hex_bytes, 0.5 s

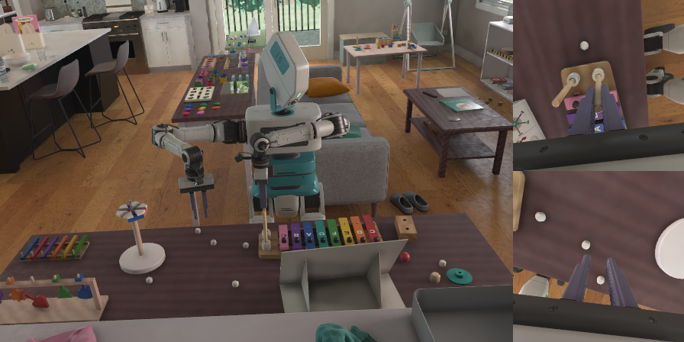R -284 941 1524, 0 100 0, -98 0 -18, 29. L -34 907 1524, 0 100 0, 5 0 100, 11. Base. Camera 1830, -3 45 89, 100 7 0

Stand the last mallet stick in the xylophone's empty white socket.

800800800800800800C617F67F687A800800800FF2800800800
